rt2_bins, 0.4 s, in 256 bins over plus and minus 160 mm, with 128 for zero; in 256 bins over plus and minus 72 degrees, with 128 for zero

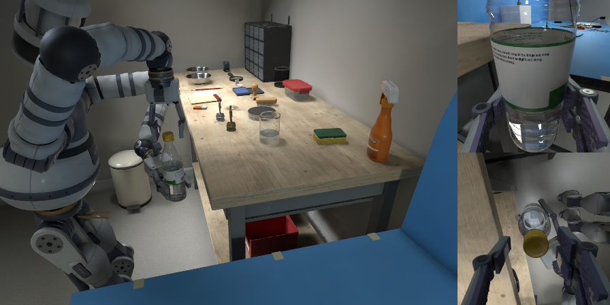R 315 -120 1019, 0 0 -100, -99 15 0, 58. L 318 -129 842, 40 -89 -20, -91 -41 -1, 59. Camera 317 -929 1352, 18 87 -45, 98 -22 -3

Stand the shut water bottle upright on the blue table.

0 128 127 125 114 120 177 131 128 128 128 128 128 128 149
